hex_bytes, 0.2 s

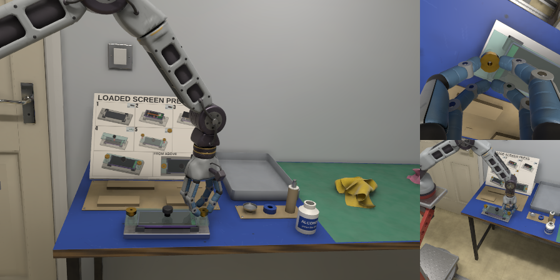R 11 481 901, 0 100 0, -82 0 -57, 21, tips 18 -18 147, 18 19 147, -18 8 144, -18 -8 144. Base. Camera 540, 2 31 95, 100 -8 0

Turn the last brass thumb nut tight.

80081880A8018026C0F118007AA81A8008638278007FA7F18008067F1800800800
